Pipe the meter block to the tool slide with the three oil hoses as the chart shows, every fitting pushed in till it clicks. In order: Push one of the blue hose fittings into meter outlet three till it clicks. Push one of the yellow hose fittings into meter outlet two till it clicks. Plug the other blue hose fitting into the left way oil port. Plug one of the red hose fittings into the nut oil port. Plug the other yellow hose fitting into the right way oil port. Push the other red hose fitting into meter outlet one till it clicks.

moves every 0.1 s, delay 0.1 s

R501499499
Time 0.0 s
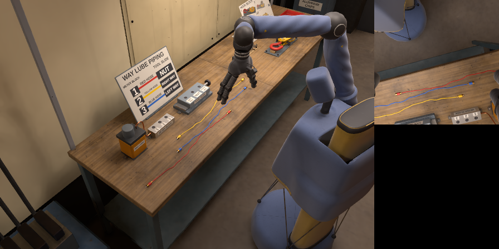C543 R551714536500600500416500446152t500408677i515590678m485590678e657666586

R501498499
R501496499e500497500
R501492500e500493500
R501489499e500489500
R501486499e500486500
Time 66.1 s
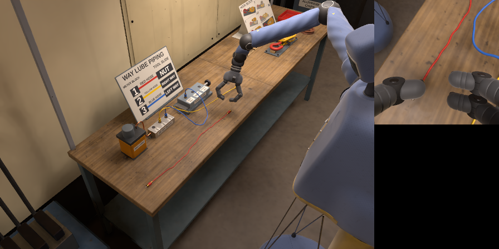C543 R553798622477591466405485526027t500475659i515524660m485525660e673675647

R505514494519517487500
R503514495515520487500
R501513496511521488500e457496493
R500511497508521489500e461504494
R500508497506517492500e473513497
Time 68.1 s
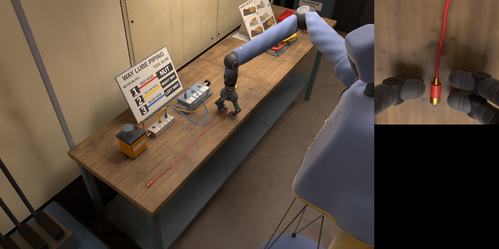C543 R555820620500600500423501564027t500475659i515524660m485525660e647684645

R501505499e499502500
hold
Ri500501501m500500501
hold
Rt500503501i500497501m500496501
R501500499t500504501i500496501
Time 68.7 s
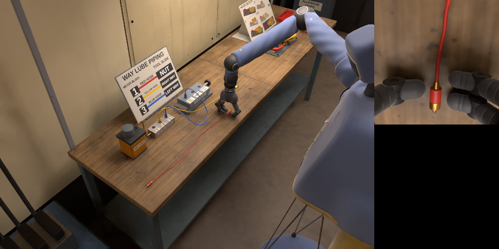C543 R555821620500600500423500564026t500475658i515523660m485524659e647683645

R502499500t500504500i500495500m500496500
R502501500t500503500i500495500m500495500
R501502499t500503500i500495500m500495500
Ri500495500
Rt500503501i500496501m500496501
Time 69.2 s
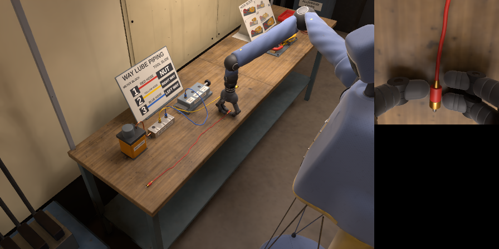C543 R556822621500600500423500564013t500481658i515516659m485517659e647684645

R501502499t500503501i500496501m500496501
Rt500498500i500496500m500501500
Ri500495500m500502500
Ri500495500
Ri500496501
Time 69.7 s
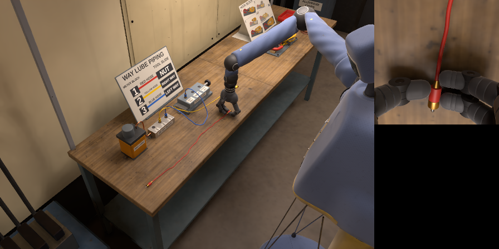C543 R556822621500600500423500564010t500480658i515510659m485515659e647684645

Rt500501501i500501501
Rt500504499i500499499m500498500
Rt500508498i500496498m500495499
Rt500509496i500494497m500493498
Rt500509496i500493497
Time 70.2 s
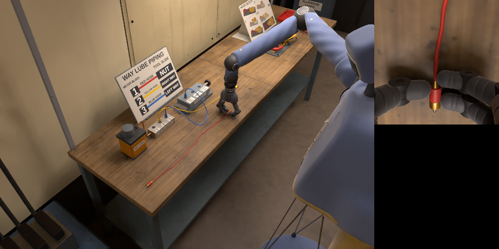C543 R556822621500600500423500564007t500482657i515509659m485515659e647684645

hold
hold
R501497498t500512494i500489495m500490496
R501491499500500501500t500516491i500487493m500487494
R499480501499501504500t500516491i500486492m500486493
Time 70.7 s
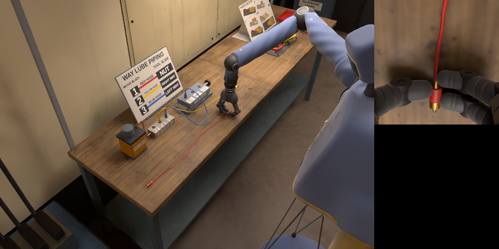C543 R556821621500600500423500564006t500484657i515509660m485514659e648683645

R497470502499503509500t500515492i500486493
R494464504498505515500t500511494i500489494m500490495e548494508
R491463507497507519500t500512494i500488494m500490496e558500508
R486464511496507521500t500514492i500487492m500488494e562507507
R483469513495507522500t500516490i500485491m500487493e557512504
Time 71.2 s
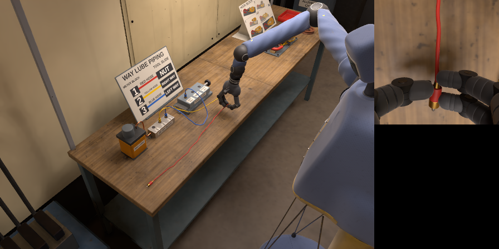C543 R552805624476597498431484571004t500485658i515509660m485513659e673681648

R479471515494508522500t500517490i500484491m500486493
R477474516493508522500
R474477517493508522500
R473480518493509522500
R471483518492509522500e525525499
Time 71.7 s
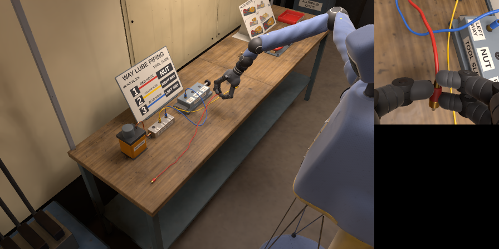C543 R538791633441580495452469582003t500485658i515508661m485513660e693690648

R470486519492509522500t500517489m500485492e517523499
R470490519492509522500
R469492518491510522500
R469495518491511522500
R470498517491511521500e492533499
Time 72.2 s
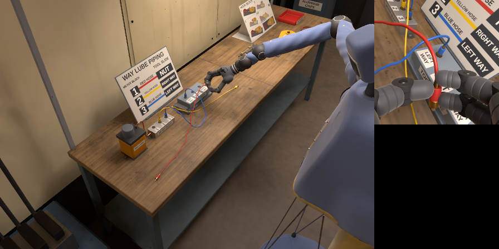C543 R521784644415552498479470593003t500485658i515507660m485513660e697703648

R472502514490512520500e485533499
R472504513490512520500e481537498
R475508511491513520500e477541497
R478509508491514519500
R483510504490514518500
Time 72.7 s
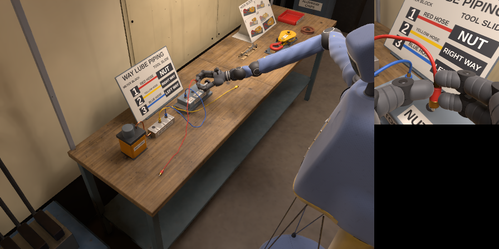C543 R508785652404525510505482598003t500485659i515507660m485513660e689716647

R487509502491513516500
R492508500494510512500
R496505498496507509500
R499502498498505505500t500517490
Rt500515491i500487493m500487494
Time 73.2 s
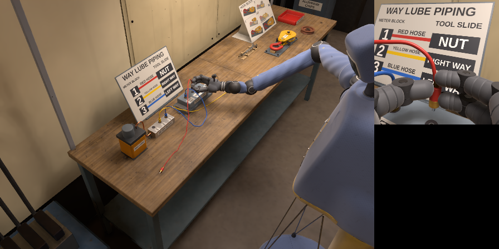C543 R501790655404503527527500596003t500485659i515507660m485513660e680735644

Rt500513493i500489494m500489495
Rt500513492
Rt500514492
hold
hold
